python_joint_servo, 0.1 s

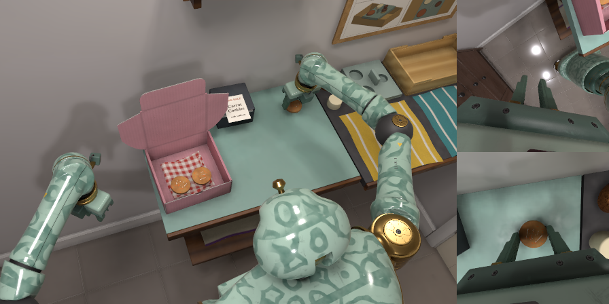R joints 100 45 -90 64 112 -91 48, 667 -378 21, 18 0 -98, -2 -100 -1, 56. L joints 111 62 -84 107 140 -125 39, 499 320 134, 0 0 -100, -77 -64 0, 24. Torso joints 208. Base. Camera 2 253 1145, 44 -27 -86, -44 -90 5
right.servo_j([1.745, 0.792, -1.567, 1.120, 1.959, -1.587, 0.830])
right.gripper.move(0.056)
left.servo_j([1.937, 1.079, -1.467, 1.865, 2.447, -2.176, 0.688])
left.gripper.move(0.024)
torso.move(0.208)
base.move(0.000, 0.000, 0.000)

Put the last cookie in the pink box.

right.servo_j([1.787, 0.826, -1.571, 1.217, 1.984, -1.639, 0.914])
right.gripper.move(0.055)
